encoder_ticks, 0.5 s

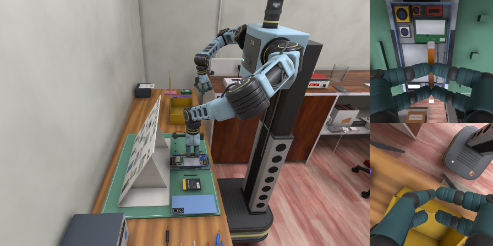R joints 30 82 -60 137 -114 83 116, 271 -291 140, -12 -7 -99, -51 86 0, 0, tips 1 0 133, 19 13 106, -19 13 105, -19 -12 105. L joints 78 50 -119 108 -113 58 -23, 383 210 46, 0 1 -100, -1 -100 -1, 0, tips 19 7 109, 19 -8 109, -19 -7 109, -19 8 109. Torso joints 852. Base. Camera 458 913 676, -5 -84 -54, -100 5 2
2387,2977,1366,3606,751,2996,3363,0,1,0,133,19,13,106,-19,13,105,-19,-12,105,2935,2613,694,3279,766,2702,1788,0,19,7,109,19,-8,109,-19,-7,109,-19,8,109,852,0,0,2048

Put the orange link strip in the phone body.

2386,2978,1365,3607,750,2994,3363,0,1,0,133,19,13,106,-19,13,105,-19,-12,106,2904,2561,682,3238,744,2670,1817,0,19,5,107,19,-5,106,-19,-4,106,-19,5,106,852,0,0,2048
